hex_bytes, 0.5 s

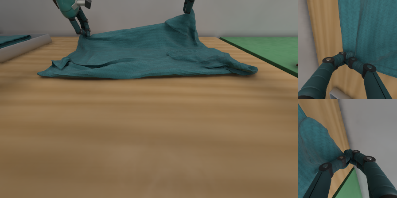R 170 15 609, 11 61 78, 20 -78 59, 0, tips 0 -1 145, 12 2 146, -12 11 145. L -288 100 559, -1 88 48, -1 48 -88, 0, tips 0 -1 143, 12 8 142, -12 -11 145. Base. Head 0 42. Camera 161, 0 67 74, 100 0 0

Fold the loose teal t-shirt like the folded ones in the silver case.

7816E857796B80880AFFF8008008008008008008008008008048A175B7E87F27E7FFF800800800800800800800800800800800800800800
